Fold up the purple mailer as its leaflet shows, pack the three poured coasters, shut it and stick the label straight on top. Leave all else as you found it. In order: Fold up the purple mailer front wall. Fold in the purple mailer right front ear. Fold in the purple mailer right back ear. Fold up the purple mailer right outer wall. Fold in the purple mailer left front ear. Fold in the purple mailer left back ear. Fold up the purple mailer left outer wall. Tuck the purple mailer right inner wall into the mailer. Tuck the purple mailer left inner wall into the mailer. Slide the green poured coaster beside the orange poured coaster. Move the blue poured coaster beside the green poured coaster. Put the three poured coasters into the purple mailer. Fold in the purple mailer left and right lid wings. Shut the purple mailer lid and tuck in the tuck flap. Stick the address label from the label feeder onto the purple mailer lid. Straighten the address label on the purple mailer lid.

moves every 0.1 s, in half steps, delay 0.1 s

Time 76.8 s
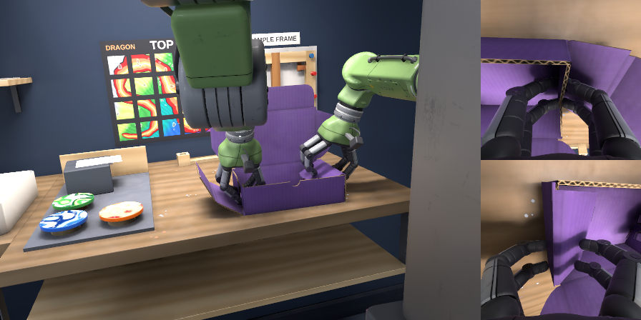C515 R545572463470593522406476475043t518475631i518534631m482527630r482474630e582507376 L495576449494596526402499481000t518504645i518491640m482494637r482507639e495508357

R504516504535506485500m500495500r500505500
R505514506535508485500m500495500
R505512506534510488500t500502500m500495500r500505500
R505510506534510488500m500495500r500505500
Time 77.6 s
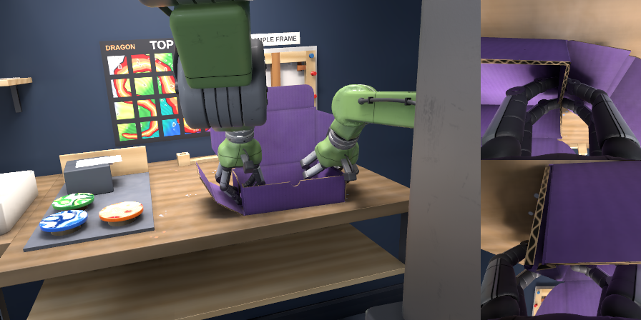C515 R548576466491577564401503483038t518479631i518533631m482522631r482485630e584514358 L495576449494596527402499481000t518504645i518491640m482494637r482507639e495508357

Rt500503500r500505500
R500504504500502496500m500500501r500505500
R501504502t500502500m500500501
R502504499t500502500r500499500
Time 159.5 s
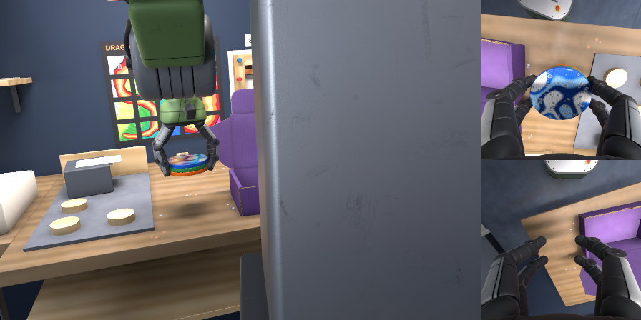C515 R570539448493599507400493499044t518470646i518530646m482530646r482470646e580496368 L474554440499600500404499472074t519547647i518457646m482455646r482548646e481500364

L607500523502520499500
L607502523500520500500
L605502524499520498500
L605500524501520497500
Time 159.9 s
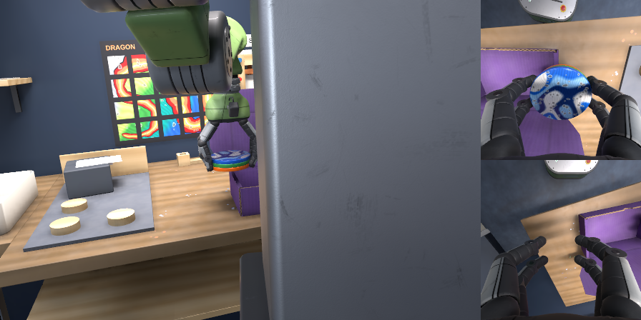C515 R570539447493599507400493499044t518470646i518530646m482530646r482470646e580496368 L496555446499600500401499487074t519547647i518457646m482455646r482548646e486498370

L605500524501520497500
L605500524501520497500
L600498522502520499500
L562498512502512499500
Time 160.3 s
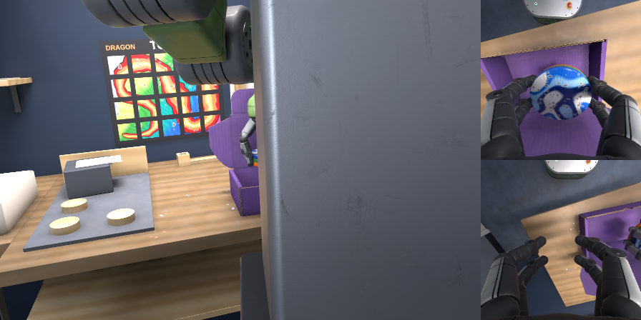C515 R570540448493599507400493499044t518470646i518530646m482530646r482470646e580496368 L519555452499600500400499502074t519547647i518457646m482455646r482548646e494496379

L521496503
hold
hold
L496498497
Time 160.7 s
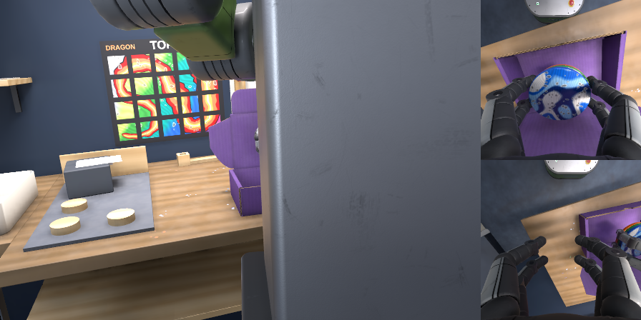C515 R570539447492599507400493499044t518470646i518530646m482530646r482470646e580496368 L521555452500600500400500503074t519547647i518457646m482455646r482548646e495496380

hold
L497498499
L496498497
L496498497
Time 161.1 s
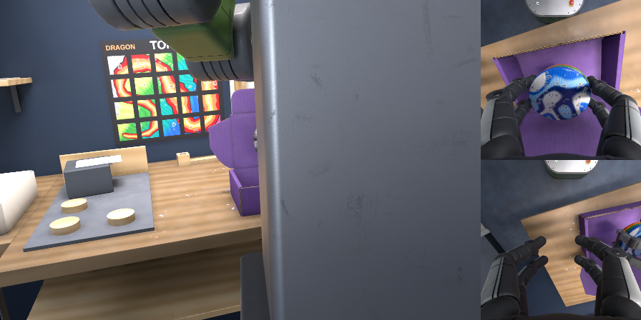C515 R570540448492599507400493499044t518470646i518530646m482530646r482470646e580496368 L521555452500600500400500503074t519547647i518457646m482455646r482548646e495496379

hold
hold
hold
L499530498
L499564498
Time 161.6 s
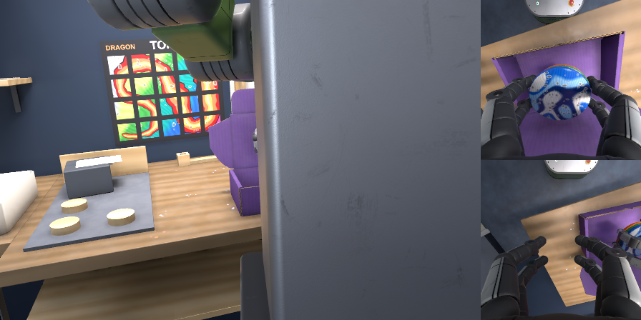C515 R570539447493599507400493499044t518470646i518530646m482530646r482470646e580496368 L521556453500600501400500503074t519547647i518457646m482455646r482548646e495497379

L498580496
L499574498
L499554498
L501532497
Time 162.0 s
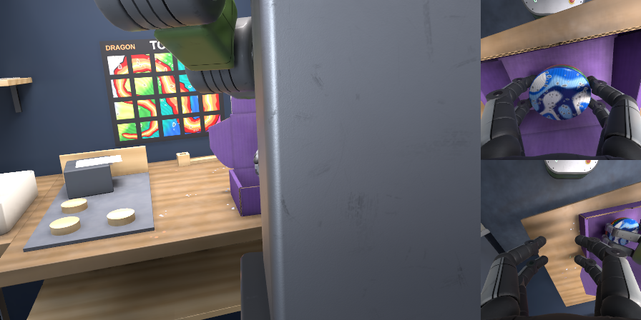C515 R570540448493599507400493499044t518470646i518530646m482530646r482470646e580496368 L521572452500600500400500503074t519547647i518457646m482455646r482548646e495501380

L501520497
L498518496
L499510498
hold
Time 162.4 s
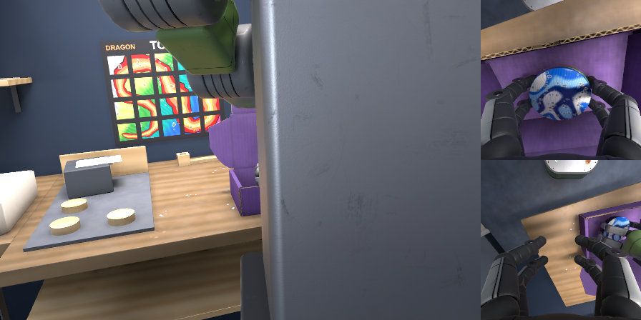C515 R570539447492599507400493499044t518470646i518530646m482530646r482470646e580496368 L521577452500600500400500503074t519547647i518457646m482455646r482548646e495503380

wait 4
L501496497
hold
hold
hold
L499500498
L499502498
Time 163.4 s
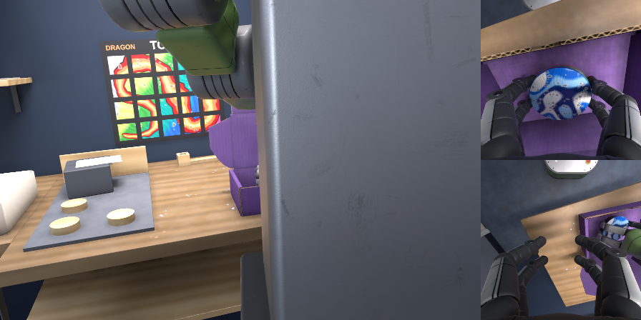C515 R570540448492599507400493499044t518470646i518530646m482530646r482470646e580496368 L521577452500600500400500503074t519547647i518457646m482455646r482548646e495503380

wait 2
Lt500494500i500512499m500513499r500485499
Lt500501500i500501500m500501500r500500501
Li500499500m500499500r500501500
Lt500501500i500498500m500498500r500501500
Lt500501500i500498500m500498500r500501500
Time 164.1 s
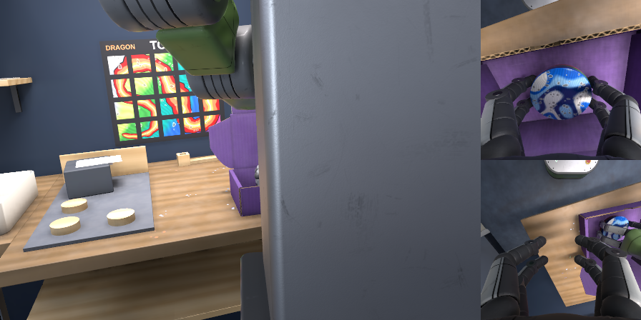C515 R570540447492599507400493499044t518470646i518530646m482530646r482470646e580496368 L521577452500600500400500503077t519549647i518455646m482454646r482550647e495503380

Lt500502500i500497500m500497500r500502500
Lt500509500i500487500m500489500r500508500
Lt500510500i500484500m500486500r500511500
Lt500506500i500484500m500486500r500510500
